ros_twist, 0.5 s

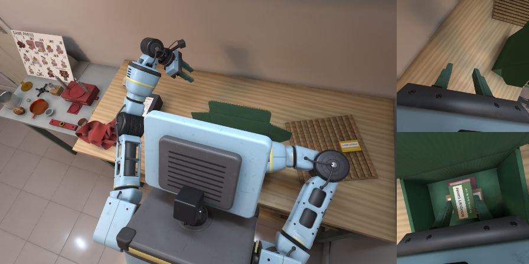R 437 -36 96, 41 0 -91, -1 -100 0, 48. L 691 214 251, 19 -52 -83, -94 -34 0, 46. Base. Camera 68 -144 1034, 41 27 -87, 30 -94 -15

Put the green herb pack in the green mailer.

right_twist: {linear: {x: 0.001, y: 0.000, z: -0.055}, angular: {x: 0.00, y: 0.00, z: 0.00}}
right_gripper: {position: 0.062}
left_twist: {linear: {x: 0.000, y: 0.000, z: 0.000}, angular: {x: 0.00, y: 0.00, z: 0.00}}
left_gripper: {position: 0.046}
cmd_vel: {linear: {x: 0.000, y: 0.000}, angular: {z: 0.000}}
